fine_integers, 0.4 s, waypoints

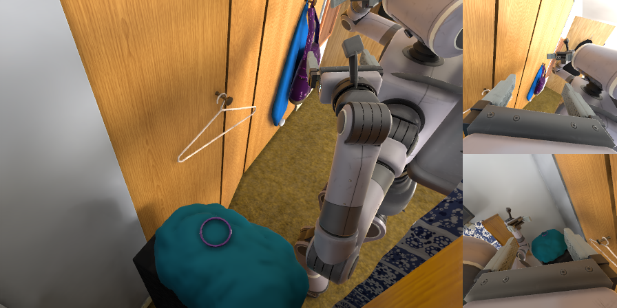R 272 -1 1358, 20 98 -7, 91 -21 -35, 94. L 215 280 1341, 46 -88 -7, -87 -47 13, 94. Camera 126 854 1642, 32 -59 -74, -85 -53 5
27151,-150,135848,-15325,-8534,-10635,9400,21477,28050,134111,16518,-8517,14192,9400

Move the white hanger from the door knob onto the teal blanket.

27151,-149,137049,-15331,-8533,-10631,9400,21475,28050,135411,16520,-8509,14187,9400
